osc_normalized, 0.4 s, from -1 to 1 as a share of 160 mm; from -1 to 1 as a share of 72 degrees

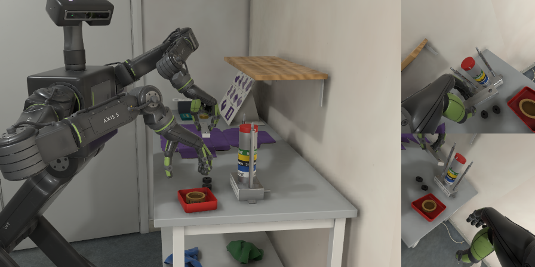R 410 -248 171, 1 0 -100, 86 52 1, 71, tips 15 4 124, 21 90 126, 4 90 125, -12 90 122, -27 90 109. L 419 56 211, 4 0 -100, -97 -25 -4, 19, tips 14 -27 125, 24 -60 126, 7 -61 125, -10 -42 56, -22 -42 51. Base. Camera 598 -1274 558, -14 95 -27, 99 15 0

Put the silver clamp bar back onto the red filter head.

[0.000, 0.000, 0.000, 0.000, 0.000, 0.000, -0.48, 0.000, 0.000, 0.000, 0.000, 0.000, 0.000, 0.000, 0.000, 0.000, 0.000, 0.000, 0.000, 0.000, 0.000, 0.000, 0.375, -0.026, 0.366, -0.010, 0.004, 0.012, 0.93, 0.000, 0.000, 0.000, 0.000, 0.000, 0.000, 0.000, 0.000, 0.000, 0.000, 0.000, 0.000, 0.000, 0.000, 0.000, 0.000, 0.000, 0.000]
